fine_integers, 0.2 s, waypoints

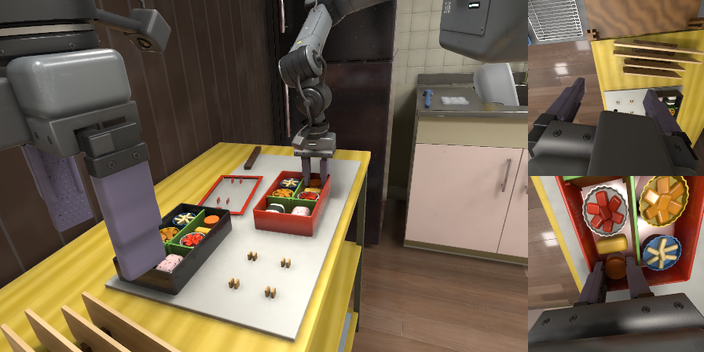R 321 -185 903, 0 0 -100, 99 -12 0, 33. L 420 420 1151, 0 0 -100, 90 -43 0, 94. Base. Camera 244 593 1279, 24 -88 -41, -97 -23 -8
32146,-18531,90336,-23506,-20836,70,3272,41960,41975,115074,-26509,-16798,-16,9400,0,0,0

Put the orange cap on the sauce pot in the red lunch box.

32128,-18497,90339,-23597,-20732,66,4771,41968,41960,115077,-26509,-16800,-14,9400,0,3,0
